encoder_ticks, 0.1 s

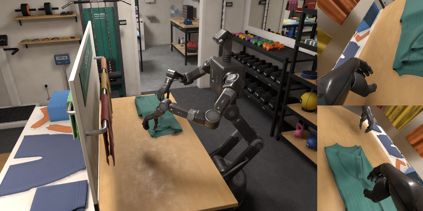R joints 38 40 -36 119 53 -82 11, 434 -139 949, 0 0 -100, 76 65 0, 30, tips 15 24 124, 21 69 126, 4 70 125, -12 70 121, -28 72 109. L joints 55 42 -50 87 57 -63 -1, 584 233 926, 8 7 -99, -85 53 -3, 30, tips 15 -24 124, 21 -69 125, 4 -70 125, -12 -70 121, -28 -72 109. Torso joints 327. Base. Camera 679 1729 1837, -9 -89 -44, -99 12 -3
2485,2503,1641,3407,2649,1120,2172,30,15,24,124,21,69,126,4,70,125,-12,70,121,-28,72,109,2671,2530,1484,3041,2697,1331,2042,30,15,-24,124,21,-69,125,4,-70,125,-12,-70,121,-28,-72,109,327,0,0,2048

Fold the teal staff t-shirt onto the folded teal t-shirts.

2501,2459,1600,3400,2654,1121,2133,30,15,24,124,21,69,126,4,70,125,-12,70,121,-28,72,109,2666,2527,1477,3040,2725,1350,1968,30,15,-25,125,21,-69,125,4,-70,125,-12,-70,121,-28,-72,109,327,0,0,2048
